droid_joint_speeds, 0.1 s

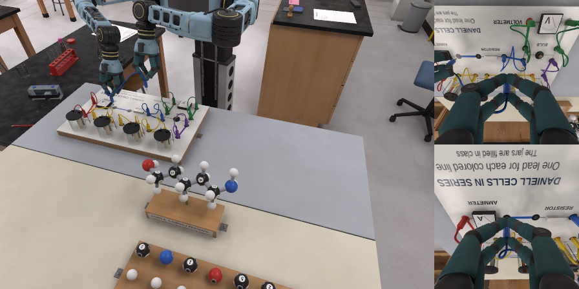R joints 84 55 -99 121 64 -70 -30, 458 -166 945, 30 6 -95, -20 98 0, 0, tips 19 -4 131, 19 6 131, -19 8 132, -19 -8 132. L joints 94 17 -90 111 -103 94 -165, 416 -2 1047, 30 6 -95, -20 98 0, 0, tips 19 5 130, 19 -5 130, -19 -8 131, -19 9 130. Torso joints 749. Base. Camera 1094 657 1585, -63 -33 -70, -48 88 2

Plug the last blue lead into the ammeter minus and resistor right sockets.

[-0.05, -0.02, -0.03, -0.04, -0.06, 0.05, 0.01, 1.00, 0.000, 0.000, 0.000, 0.000, 0.000, 0.000, 0.000, 0.000, 0.000, 0.000, 0.000, 0.000, 0.00, 0.00, 0.00, 0.00, 0.00, 0.00, 0.00, 1.00, 0.000, 0.000, 0.000, 0.000, 0.000, 0.000, 0.000, 0.000, 0.000, 0.000, 0.000, 0.000, 0.000, 0.000, 0.000, 0.00]
